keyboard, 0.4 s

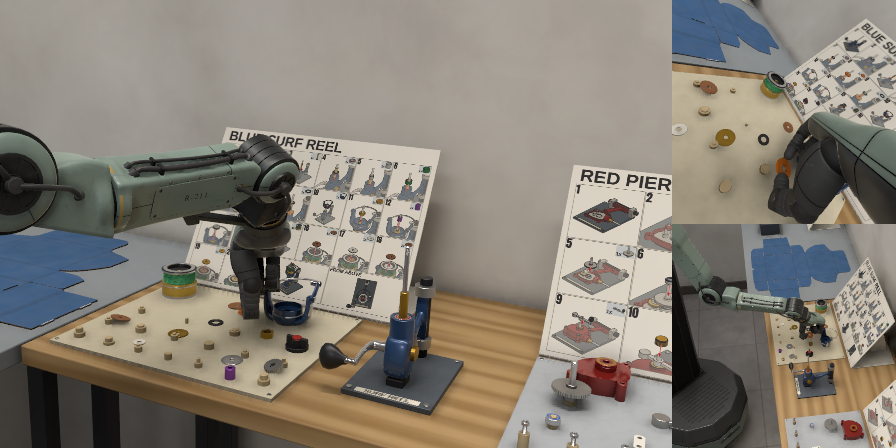R -110 413 1029, 5 99 -9, -16 10 98, 13, tips 22 33 129, 23 78 131, 8 53 79, -13 50 70. Base. Camera 440, 1 25 97, 100 -5 0

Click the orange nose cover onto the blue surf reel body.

> d25 r40 s18 i1 e4 x13
